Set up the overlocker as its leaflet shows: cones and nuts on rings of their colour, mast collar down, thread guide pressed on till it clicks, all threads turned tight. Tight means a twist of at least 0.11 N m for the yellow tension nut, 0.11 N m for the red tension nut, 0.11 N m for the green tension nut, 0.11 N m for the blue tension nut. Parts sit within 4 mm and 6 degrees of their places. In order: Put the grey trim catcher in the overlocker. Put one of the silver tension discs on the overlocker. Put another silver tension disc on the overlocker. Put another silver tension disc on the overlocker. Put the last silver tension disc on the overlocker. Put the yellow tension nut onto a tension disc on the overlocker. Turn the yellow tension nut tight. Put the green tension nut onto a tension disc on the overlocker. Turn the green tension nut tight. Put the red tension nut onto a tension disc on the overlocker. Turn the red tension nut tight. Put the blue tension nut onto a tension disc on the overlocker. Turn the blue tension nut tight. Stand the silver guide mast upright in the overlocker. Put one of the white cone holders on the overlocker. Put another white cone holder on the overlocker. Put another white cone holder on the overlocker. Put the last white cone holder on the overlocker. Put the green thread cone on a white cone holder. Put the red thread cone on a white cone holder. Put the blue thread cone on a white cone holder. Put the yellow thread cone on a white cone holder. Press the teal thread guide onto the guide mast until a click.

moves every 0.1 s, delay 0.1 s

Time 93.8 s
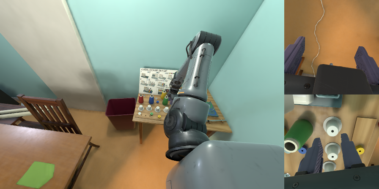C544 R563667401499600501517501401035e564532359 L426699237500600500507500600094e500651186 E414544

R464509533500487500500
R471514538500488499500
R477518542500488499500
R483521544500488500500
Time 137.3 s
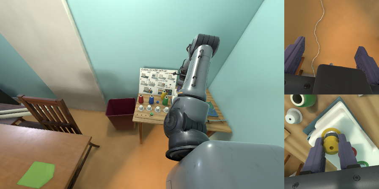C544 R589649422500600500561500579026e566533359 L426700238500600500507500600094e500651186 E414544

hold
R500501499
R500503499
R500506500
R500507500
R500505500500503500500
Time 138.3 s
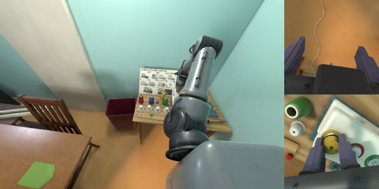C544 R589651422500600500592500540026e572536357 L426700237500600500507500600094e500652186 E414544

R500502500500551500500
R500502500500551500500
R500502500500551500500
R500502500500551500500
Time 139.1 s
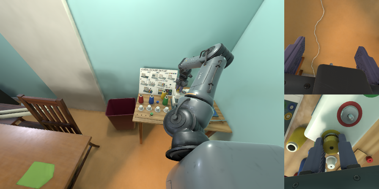C544 R589651422500600500541500409026e584544354 L426699238500600500507500600094e500651186 E414544

R500502500500551500500
R500502500500551500500
R500502500500551500500
R500502500500551500500
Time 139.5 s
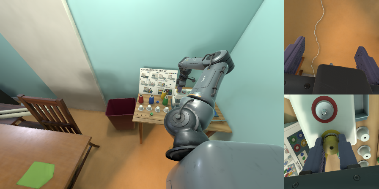C544 R589651422500600500466500406026e589551353 L426699238500600500507500600094e500651186 E414544

R500502500500551500500
R500502500500551500500
R500502500500552500500
R500502500500552500500e504510499
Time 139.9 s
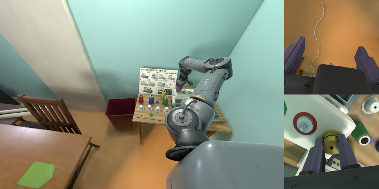C544 R589651422500600500410500457026e592557352 L426699238500600500507500600094e500651186 E414544

R500501500500551500500e502503499
R500501500500547500510e500500500
R500501500500530500500
hold
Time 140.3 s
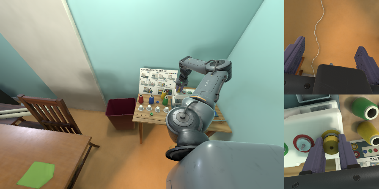C544 R589651422500600500402500519026e592558352 L426700238500600500507500600094e500652186 E414544

hold
R500501500500500500500
hold
R500500500
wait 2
R500500500500479500500
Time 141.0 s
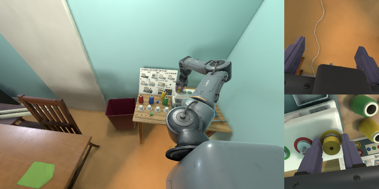C544 R589652422500600500402500520036e592559352 L426699237500600500507500600094e500651186 E414544

R500500500500457500500
R500500500500450500500
R500500500500449500500
R500500500500449500500
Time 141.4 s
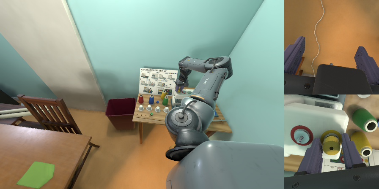C544 R589652422500600500408500461036e589553352 L426700238500600500507500600094e500651186 E414544

R500500500500450500500
R500500500501450500500
R500500500501449500500
R500500500500450500500
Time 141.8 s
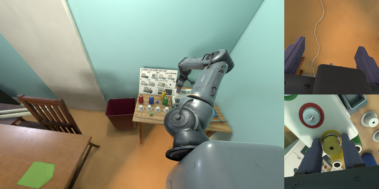C544 R589652422500600500462500407036e586546353 L426700238500600500507500600094e500651186 E414544

R500500500500450500500
R500500500500450500500
R500500500500450500500
R500500500500449500500
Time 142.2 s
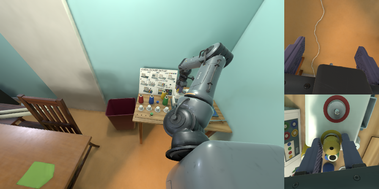C544 R589652422500600500538500407036e580541355 L426700237500600500507500600094e500651186 E414544

R500500500500450500500
R500500500500450500500
R500500500501450500500
R500500500500450500500
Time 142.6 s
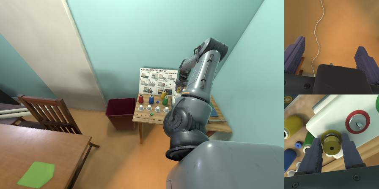C544 R589652422500600500592500461036e573537357 L426700238500600500507500600094e500651186 E414544

R501500500500450500500
R500500500500450501500
R500500500500450500500
R500500500500450500500
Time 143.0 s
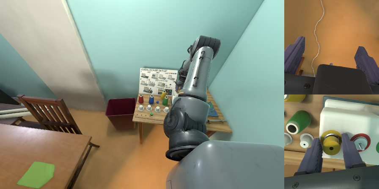C544 R589652422500600500593500536036e565535360 L426700238500600500507500600094e500651186 E414544

R500499500500450500500
R500500500500450500500
R500500500500449500500
R500500500500449501500
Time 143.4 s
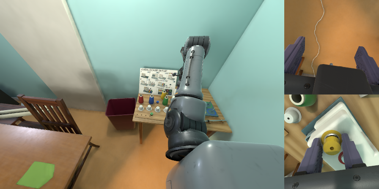C544 R589652422501600500541500591036e558536363 L426700238500600500507500600094e500651186 E414544

R500500500500454501500
R500500500500472500500
R500500500500490500500
hold
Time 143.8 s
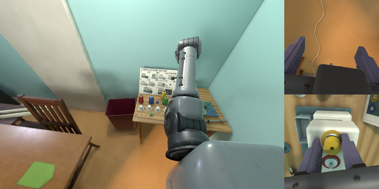C544 R589651422500600500487500599036e554537365 L426700237500600500507500600094e500651186 E414544

R500500500500501500463
hold
R500500500500500500500
hold
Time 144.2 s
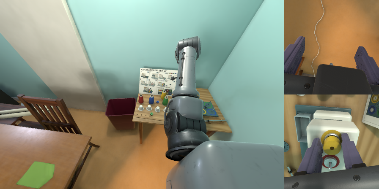C544 R589652422500600500487500599026e554537365 L426700238500600500507500600094e500651186 E414544

hold
hold
R500500500500504500500
R500500500500523500500
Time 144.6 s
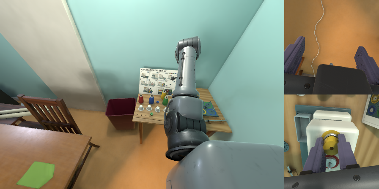C544 R589652422500600500489500599025e555537365 L426700238500600500507500600094e500651186 E414544

R500500500500543500500
R500500500500552500500
R500500500500554500500
R500500500500554500500
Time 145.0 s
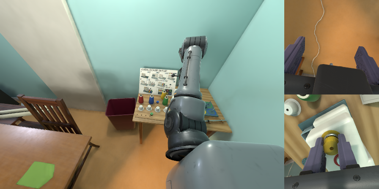C544 R589652422500600500559500581025e561535362 L426700238500600500507500600094e500651186 E414544

R500500500500554500500
R500500500500554500500
R500500499500554500500
R500500499500553500500
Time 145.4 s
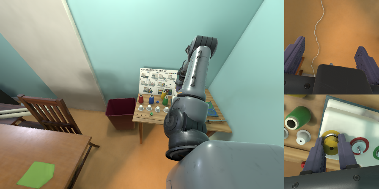C544 R589652422500600500599500511025e568535359 L426700238500600500507500600094e500651186 E414544

R500500499500553500500
R500500500500554500500
R500500500500554500500e520509493
R500500500500554500500
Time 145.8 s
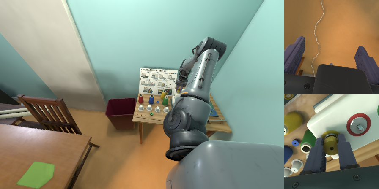C544 R589652422500600500575500434025e576538356 L426700237500600500507500600094e500651186 E414544

R500500500500554500500
R500500500500553500500
R499500500500553500500
R499500500500554500500
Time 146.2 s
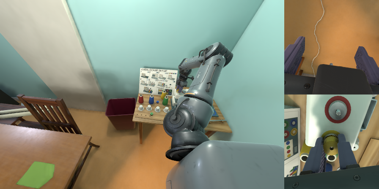C544 R589652422500600500503500400025e583543354 L426699237500600500507500600094e500651186 E414544

R500500500500554500500
R500500500500553500500
R500500500500553500500
R499500500500554500500
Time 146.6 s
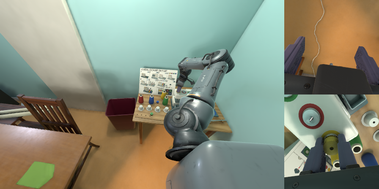C544 R589652422500600500429500430025e588550353 L426699238500600500507500600094e500651186 E414544

R499500500500554500500
R500500500500554500500
R500500500500554500500
R500500500500554500500e505510498
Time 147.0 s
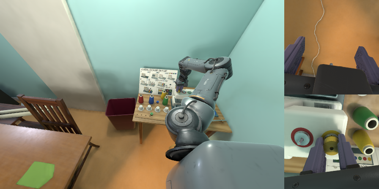C544 R589652422500600500400500506025e592557352 L426699237500600500507500600094e500651186 E414544

R500499500500553500500
R500499500500554500500e504509498
R500499500500550500511
R500499500500531500500
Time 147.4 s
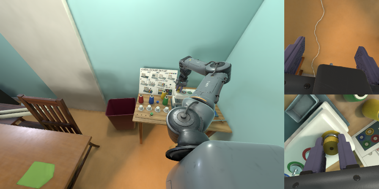C544 R589652422500600500435500576025e593562352 L426700238500600500507500600094e500651186 E414544

hold
hold
R500499500500500500500
hold
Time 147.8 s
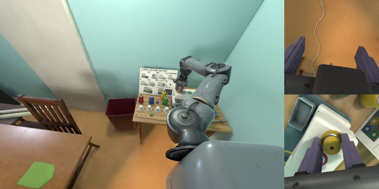C544 R589651422500600500442500582036e593562351 L426700238500600500507500600094e500651186 E414544

hold
hold
R500500500500477500500
R500500500500454500500
R500500500500447500500
